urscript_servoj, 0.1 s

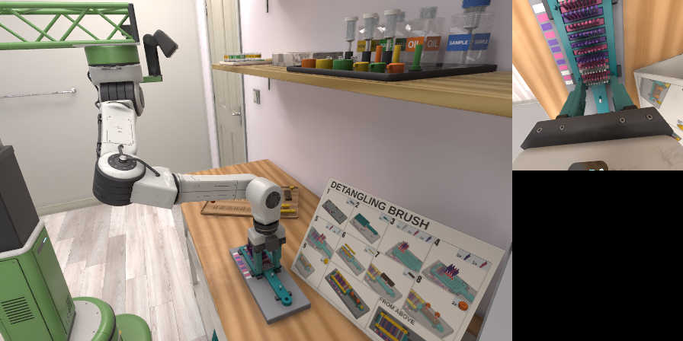R joints 97 73 -111 105 67 -75 101, 649 -375 49, 0 0 -100, 100 5 0, 46. Torso joints 536. Base. Camera 412 -997 620, 30 87 -38, 94 -34 -4
servoj([1.6996, 1.2684, -1.9430, 1.8259, 1.1677, -1.3064, 1.7598])
rq_move(129)
set_torso([0.536])
set_base([0.000, 0.000, 0.0000])

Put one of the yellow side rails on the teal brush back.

servoj([1.6993, 1.2912, -1.9175, 1.8620, 1.1906, -1.3347, 1.7620])
set_base([0.000, 0.000, 0.0001])
